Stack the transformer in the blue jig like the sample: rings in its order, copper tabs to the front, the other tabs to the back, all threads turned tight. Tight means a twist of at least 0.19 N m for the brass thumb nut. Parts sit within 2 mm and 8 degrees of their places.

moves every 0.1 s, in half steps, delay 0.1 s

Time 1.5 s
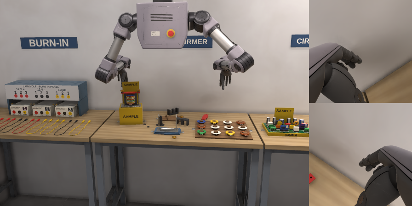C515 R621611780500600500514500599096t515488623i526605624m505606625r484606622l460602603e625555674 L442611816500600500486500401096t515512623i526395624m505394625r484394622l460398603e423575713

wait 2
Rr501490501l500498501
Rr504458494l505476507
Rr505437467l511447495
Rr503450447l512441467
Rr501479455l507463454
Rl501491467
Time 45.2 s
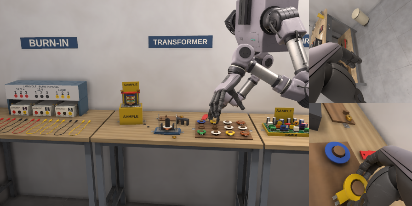C515 R601664747500600500455500589050t515514624i523579626m505578625r489540565l473538558e671560727 L571582529522595476596484523096t515512623i526395624m505394625r484394622l460398603e655570542

R500496500t501511499i499492499m500493499r500500497l500500498
R500476500l500500498
R497452499500496500500r500500497l500500498
R482422495500482500500i500494499l500501498
R465402487500464500500r500501497l500501498
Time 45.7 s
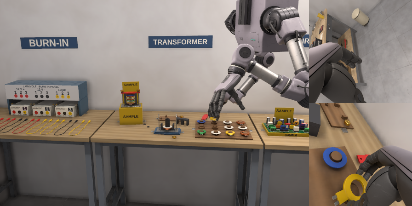C515 R601656747500600501452500588049t515514624i523578625m505577625r489540560l473538554e674557728 L571582529522595476596484523096t515512623i526395624m505394625r484394622l460398603e655570541

R444396480500440500500
R425402473500418500500t500512499m500495499r500501498l500501498
R416434467498408501500
R415468465497408499500
R419488467500410500500t501512499r500502499l500501499
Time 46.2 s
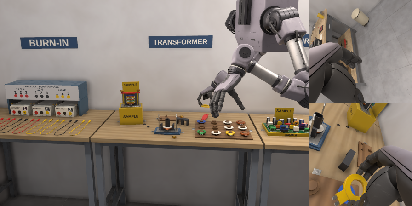C515 R583634740500600500407500538049t514514624i523578625m505577625r488541557l472539551e672541750 L571582530522595476596484523096t515512623i526395624m505394625r484394622l460398603e655570541

R421496471500412500500
R429502472498422501500
R432502473498428501500
R436500475500432500500
R435500478500432500500
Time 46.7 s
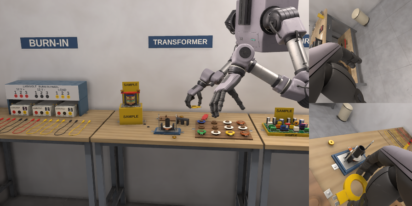C515 R563633732500600500407500463049t514514624i523578625m505577625r488543556l472540551e652541764 L572582529522595476596484523096t515512623i526395624m505394625r484394622l460398603e655570542

R438500478500430500500
R437500477502428499500
R432500473501424497500
R427500469499418498500
R420500466499410498500
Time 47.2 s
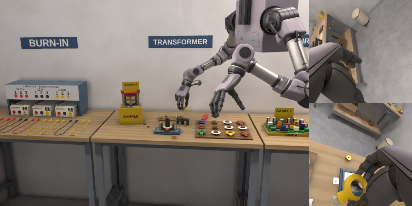C515 R545633725500600501451501413049t515514624i523578625m505577625r488543556l472540551e628548768 L572582529522595476596484523096t515512623i526395624m505394625r484394622l460398603e655570542

R416500464499406498500
R416500464499408498500
R423502467501414497500
R442524474501436497500
R464548481501458497500
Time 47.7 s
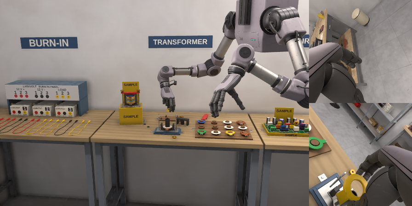C515 R523634716499600499532500405049t514514624i523578625m505577625r488543556l472540551e594571739 L571582529522595476596484523096t515512623i526395624m505394625r484394622l460398603e655570542

R486556490503476498500
R498550494
R502532499
R503512501
hold
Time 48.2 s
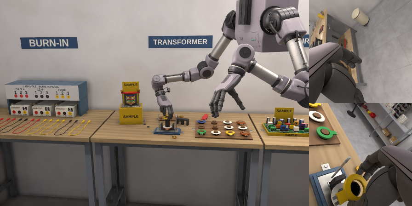C515 R519645714500600500546500411049t515514624i523578625m505577625r488543556l472540551e580572723 L572582529522595476596484523096t515512623i526395624m505394625r484394622l460398603e655570542

hold
R500500500499500503500
R500500500499500506500t502512499i500494500
R503504501500500507500
R503506498499500506500
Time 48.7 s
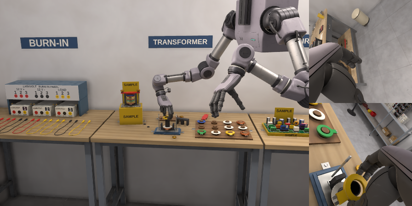C515 R520645715498600500545501411049t515514624i523578625m505577625r488543556l472540551e581573724 L571582529522595476596484523096t515512623i526395624m505394625r484394622l460398603e655570542

R503506498499500503500
R500508500
R500518500
R499526498
R500538500
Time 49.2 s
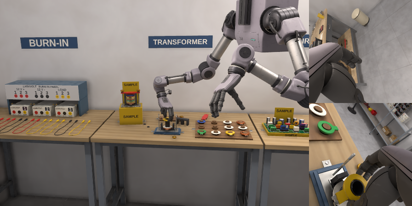C515 R520649714495600500545502411049t516514624i523578626m505577625r488543556l472540551e582573724 L571582529522595476596484523096t515512623i526395624m505394625r484394622l460398603e655570542

R498546501
R499540498
R500528500
R501514502
hold
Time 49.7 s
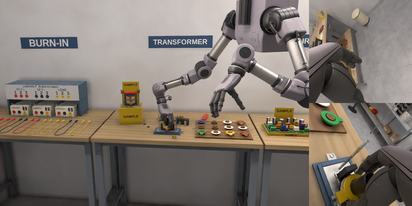C515 R520658714496600500545502411049t516514624i523578626m505577625r488543556l472540551e576571718 L571582529522595476596484523096t515512623i526395624m505394625r484394622l460398603e655570542

hold
hold
R500500500t500509499i500495499m500496499
Rt500503500i500498500m500499500
R498498501500498500500t500499500i500501500m500501500
R498496501
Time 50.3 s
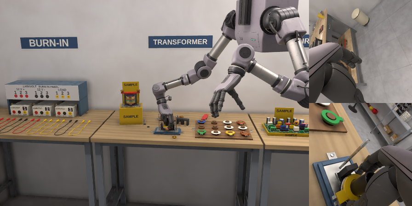C515 R520659714495600500545502411049t515513624i523578625m505577625r488543556l472540551e575571718 L571582529522595476596484523096t515512623i526395624m505394625r484394622l460398603e655570542

R498476501t500499500i500501500m500501500
R501454502i500501500m500501500
R503438501t500497500i500504500m500504500r500499503l500499502
R506436498t500494500i501507500m500507500r500498506l500499504
R526456492t500492500i501509500m500510500r500497507l500499504
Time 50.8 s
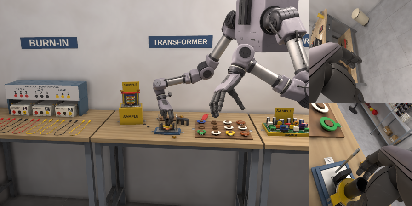C515 R520650715495600500546502411054t515511625i524581626m505580625r488543556l472540551e581573722 L571582529522595476596484523096t515512623i526395624m505394625r484394622l460398603e655570541

R555484485499502498500t500491500i501509500m500510500r500498506l500499505
R587500476499504498500t500494500r500499504l500499504
R613502471499504498500t500497500l500499504
R623502469499504496500
R619500467498504497500r500500501
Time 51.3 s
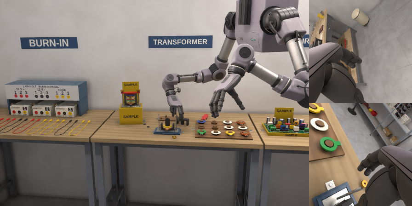C515 R538644710496600501544502410076t515501625i525592626m505592625r489540565l473538558e604577731 L571582529522595476596484523096t515512623i526395624m505394625r484394622l460398603e655570541

R619500467499504498500
R623502469499506496500
R622504468
R621512469499504498500
R616540469499504498500
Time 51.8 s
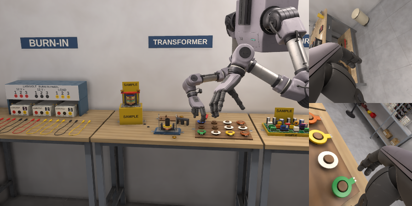C515 R571645701498600501541501409076t515501625i525592626m505592625r489540566l473538559e635575735 L571582529522595476596484523096t515512623i526395624m505394625r484394622l460398603e655570541

R603566471498504497500
R568564479
R535546491
R513526498502500499500
hold
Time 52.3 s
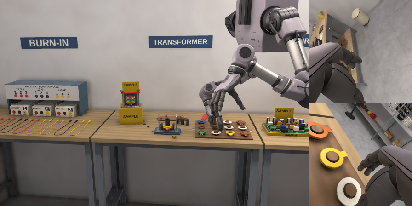C515 R594658695500600500538500408076t515501625i525592626m505592625r489540566l473538559e652573724 L571582529522595476596484523096t515512623i526395624m505394625r484394622l460398603e655570542

hold
hold
hold
hold
R497518499t500502500i500497500m500496500
R496534498498502501500t500506500i499494500m500493500
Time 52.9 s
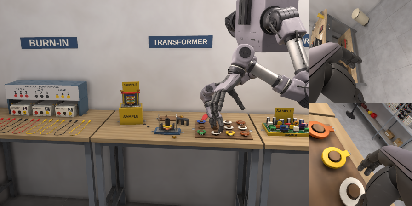C515 R595659695500600500538500408076t515501625i525592626m505592625r489540566l473538559e652574723 L571582529522595476596484523096t515512623i526395624m505394625r484394622l460398603e655570542

R498528497t500509500i499491500m500490500
R500512500t500511500i499490500m500495500
Rt500503500i500496500m500495500
Rt500503500i500497500
Rt500501500i500499500m500499500
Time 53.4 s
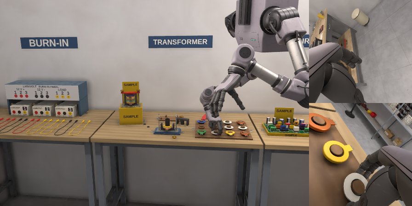C515 R594665695500600500537500407056t515511625i524582626m505582625r489540566l473538559e650575722 L571582529522595476596484523096t515512623i526395624m505394625r484394622l460398603e655570542

Rt500503500i500497500m500499500r500501498l500500498
Rt500504500r500500497
Rr500500497l500500497
Ri500497500m500498500r500500497
Rl500501498
Rr500501498
R500498500t500504500
R500478500
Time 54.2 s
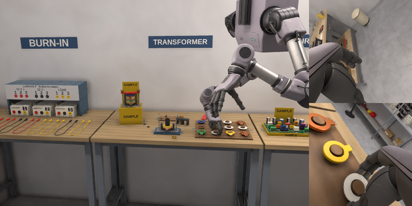C515 R594665695500600500537500407054t515511625i523580626m505580625r489541561l473539555e650575722 L571582529522595476596484523096t515512623i526395624m505394625r484394622l460398603e655570542

R500458500
R501458502
R501468502
R500484500500500500500
hold
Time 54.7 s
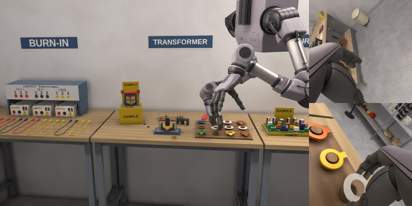C515 R594656695500600500537500407054t515511625i523580626m505580625r488541560l473539555e653573725 L571582529522595476596484523096t515512623i526395624m505394625r484394622l460398603e655570541

hold
R500500500
B501501500
B506508500
R499500498 B515519500
B524530500
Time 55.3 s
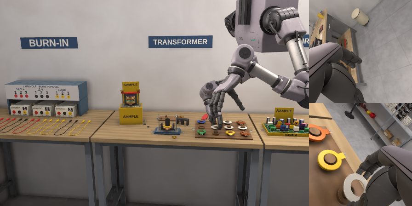C515 R594656693500600500537500407054t515511625i523580626m505580625r488541560l473539555e653572724 L570582527522595476596484523096t515512623i526395624m505394625r484394622l460398603e655570540

B528536500
Rt501504500 B527534500
B522527500
B511513500
hold
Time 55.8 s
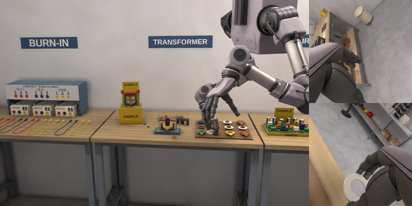C515 R583656672500600500537500407054t515511625i523580626m505580625r488541560l473539555e643572704 L560581507522595476596484523096t515512623i526395624m505394625r484394622l460398603e645570521

hold
hold
hold
hold
R490476507
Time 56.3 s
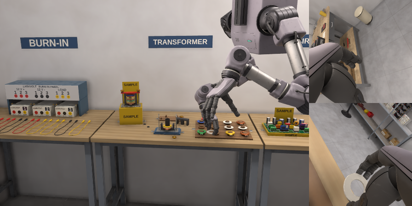C515 R584656673500600500537500407054t515511625i523580626m505580625r488541560l473539555e643572704 L561582508522595476596484523096t515512623i526395624m505394625r484394622l460398603e645570520

R475450516
R443422537500498500500
R416406555500496500500
R400418566500496500500
R397446565499496498500
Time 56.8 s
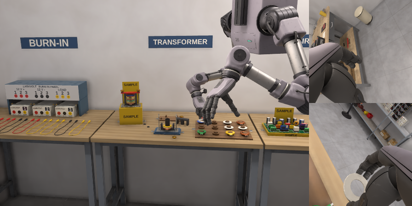C515 R572640681499600500539500408054t515511625i524580626m505580625r488541560l473539555e633567722 L561582508522595476596484523096t515512623i526395624m505394625r484394622l460398603e645570520

R392472569500496500500
R392492569500496500500
R395500566500496500500
R394500567500496500500
R398500567500494500500
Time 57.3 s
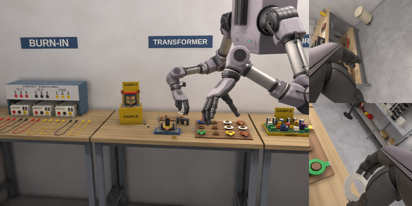C515 R540633701500600500543500410054t515511625i523580626m505580625r488541560l473539555e605563734 L561582508522595476596484523096t515512623i526395624m505394625r484394622l460398603e645570520

R405500563
R427502546503496501500
R455510530
R480536513
R497558502
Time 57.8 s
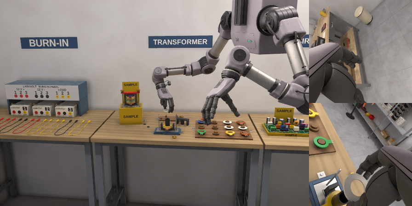C515 R520634714500600499546499411054t515511625i523580626m505580625r488541560l473539555e583565726 L561582508522595476596484523096t515512623i526395624m505394625r484394622l460398603e645570520

R502560496
R501546497501500502500
R500528500
hold
hold
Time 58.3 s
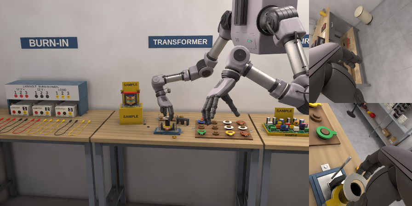C515 R520646714500600500546499411054t515511625i523580626m505580625r488541560l473539555e578569718 L561582508522595476596484523096t515512623i526395624m505394625r484394622l460398603e645570520

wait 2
R499502503
R498506504
R497508502
R498510501
R500514500
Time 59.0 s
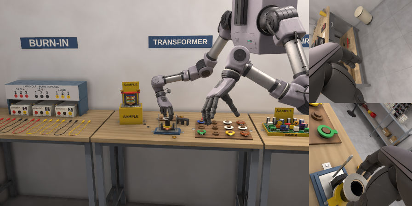C515 R520647715500600500546500411054t515511625i523580626m505580625r488541560l473539555e577569717 L561582508522595476596484523096t515512623i526395624m505394625r484394622l460398603e645570520

R500522500
R500534500
R499542498
R499538498
R500526500
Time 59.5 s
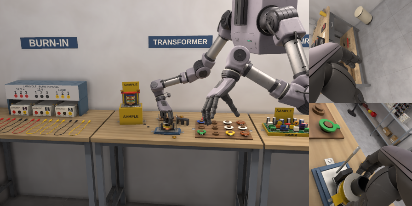C515 R520653715500600500546500411054t515511625i524580626m505580625r488541560l473539555e572569712 L561582508522595476596484523096t515512623i526395624m505394625r484394622l460398603e645570520

R500512500
hold
hold
Rt500503500i500498500m500499500
R500500500500498500500t500501500i500499500
Rt500499500i500501500m500501500
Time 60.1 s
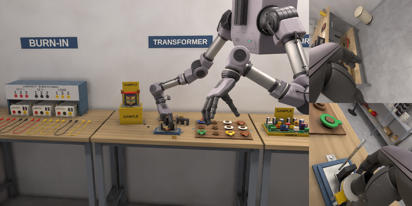C515 R520658714500600500546500411054t515511625i524580626m505580625r488541560l473539555e569569709 L561582508522595476596484523096t515512623i526395624m505394625r484394622l460398603e645570520

R500496500
R501476502t500499500i500501500m500501500
R501452502t500499500i500501500m500502500
R503430501500504500500t500497500i500503500m500504500
R506422498500512500500t500493500i501508500m500508500r500500502l500500501
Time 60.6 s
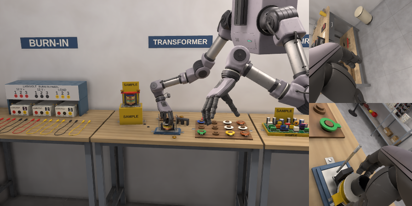C515 R520653715500600500546500411057t515510625i524582626m505582625r488541560l473539555e573569713 L561582508522595476596484523096t515512623i526395624m505394625r484394622l460398603e645570520

R520444494500534500500t500493500i501508500m500508500r500499503l500499503
R534476490500558500500t500496500r500499504l500499503
R551494486498582501500r500499503l500499503
R558500483498598501500r500500502
R562500481498600501500
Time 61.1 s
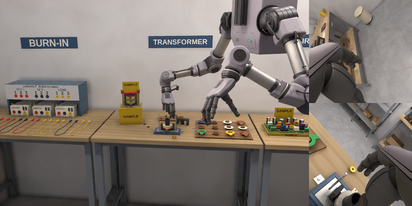C515 R525641713500600502515502401072t515503625i524590626m505591625r489540564l473538558e596563733 L561582508522595476596484523096t515512623i526395624m505394625r484394622l460398603e645570520

R557502482497598502500r500500501
R553500482497594502500
R549500484499586503500
R547500484499580503500
R547500484499580503500
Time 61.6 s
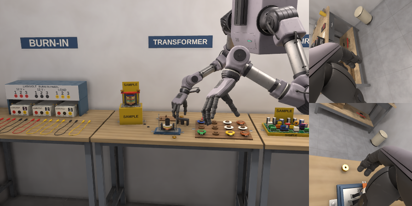C515 R541641708502600501432502426073t515503625i524590626m505591625r489540566l473538559e626552741 L561582508522595476596484523096t515512623i526395624m505394625r484394622l460398603e645570520

R545500485501580504500
R549502484502586503500
R557502482501596502500
R562506481501604502500
R562514481501608502500
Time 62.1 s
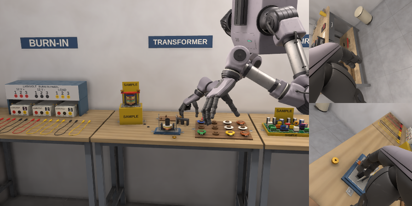C515 R556641703501600500400501507073t515503625i524590626m505591625r489540566l473538559e653560715 L561582508522595476596484523096t515512623i526395624m505394625r484394622l460398603e645570520

R561532479503604501500
R554564481502592499500
R545580485500578500500
R528568491500550500500
R514542496502524499500
